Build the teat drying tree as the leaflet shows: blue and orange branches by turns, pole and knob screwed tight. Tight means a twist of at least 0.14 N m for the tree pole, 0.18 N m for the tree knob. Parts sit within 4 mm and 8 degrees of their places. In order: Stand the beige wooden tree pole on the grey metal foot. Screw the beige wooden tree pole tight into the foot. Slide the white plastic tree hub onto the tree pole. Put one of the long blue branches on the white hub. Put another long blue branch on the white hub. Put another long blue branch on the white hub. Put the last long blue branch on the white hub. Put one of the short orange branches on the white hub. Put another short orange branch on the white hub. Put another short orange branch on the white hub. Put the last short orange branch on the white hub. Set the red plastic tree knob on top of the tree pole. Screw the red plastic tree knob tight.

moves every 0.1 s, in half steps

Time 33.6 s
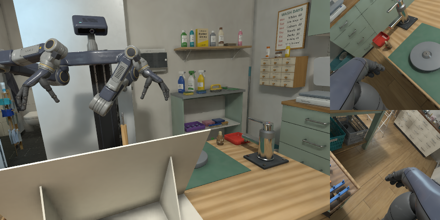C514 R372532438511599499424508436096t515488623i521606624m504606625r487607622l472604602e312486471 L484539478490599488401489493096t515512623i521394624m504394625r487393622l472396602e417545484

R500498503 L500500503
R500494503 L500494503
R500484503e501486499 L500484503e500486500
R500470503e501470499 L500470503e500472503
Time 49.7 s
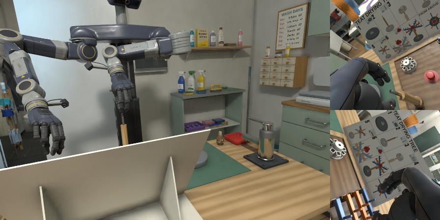C514 R408561386503594465582477447046t515517624i524577625m506577625r490540566l479539560e339471459 L454541434500600500449500586036t515478624i524428625m506427625r490460566l478461559e517480469

L501540499
L503556500m500499500e497526500
L501564501e494528500
L500560503e492528500
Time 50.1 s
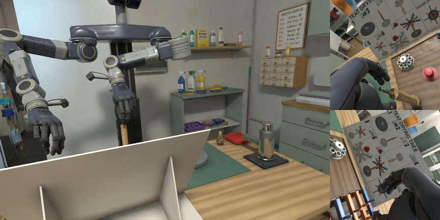C514 R408561386503594465582477447046t515517624i524577625m506577625r490540566l479539559e339471459 L454553434500600500449500586039t515480624i524426625m507426625r490460566l479461560e516485469

L501544504
L503526503
L501512504
hold
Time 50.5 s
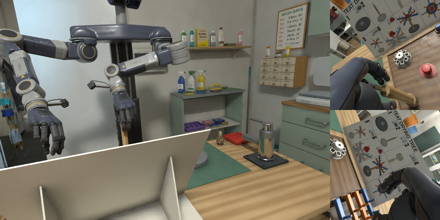C514 R408561386503594465582477447046t515517624i524577625m506577625r490540566l479539560e339471459 L454560434500600500449500586039t515480624i524426625m507426625r490460566l479461560e515489469

hold
L501498501
Lt500496500i500504500m500504500
Li500505500m500505500
Lt500496500
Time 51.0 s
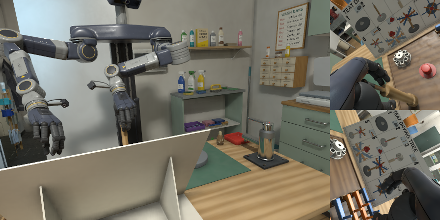C514 R408561386503594465582477447046t515517624i524577625m506577625r490540566l479539560e339471459 L454560434500600500450500586034t515478624i524429625m507429625r490460566l479461560e515489469

Lt500496500i500505500m500505500
Li500505500m500505500
Lt500497500i500505500
Lt500497500i500505500m500505500
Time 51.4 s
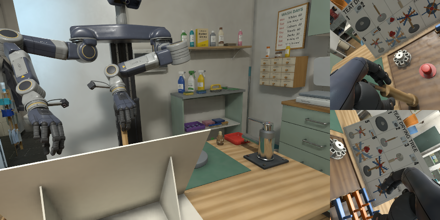C514 R408561386503594465582477447046t515517624i524577625m506577625r490540566l479539560e339471459 L454560434500600500449500586024t515474624i524435625m507434625r490460566l479461560e515489469

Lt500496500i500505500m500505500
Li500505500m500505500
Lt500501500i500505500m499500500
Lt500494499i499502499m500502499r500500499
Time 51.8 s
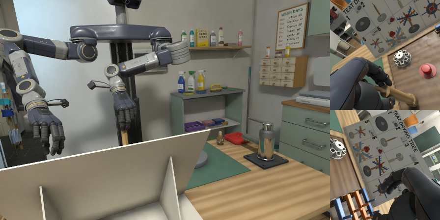C514 R408561386503594465582477447046t515517624i524577625m506577625r490540566l479539560e339471459 L454560434500600500449500586019t515473625i524440626m506438626r490460566l479461560e515489469

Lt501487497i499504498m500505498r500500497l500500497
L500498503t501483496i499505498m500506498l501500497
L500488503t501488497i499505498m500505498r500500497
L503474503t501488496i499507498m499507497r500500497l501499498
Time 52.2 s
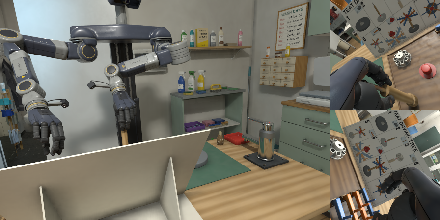C514 R408561386503594465582477447046t515517624i524577625m506577625r490540566l479539560e339471459 L454559434500600500449500586017t515470624i524439625m506438625r490460563l479461557e515488469

L503460503499498501500l501500498
L501448504500494500500r500500497l500500498e497474497
L506442503500484500500t501486496m500508497r500500497l500500498e490470496
L511442503500474500500t501484495i499505498m500510496l500500498
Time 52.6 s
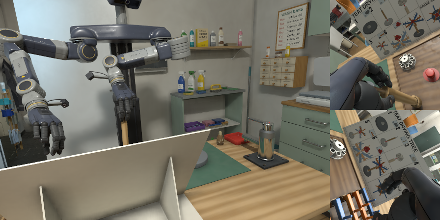C514 R408560386503594465582477447046t515517624i524577625m506577625r490540566l479539560e339471459 L454548434500600500444500583015t516470624i524442625m506438625r490460560l479460554e515483469

L534458503500468500500r500499497l500499498
L558478505500466500500t500484496l500499498
L573492507500466500500e535488510
Re503502497 L578498508500466500500e537472512
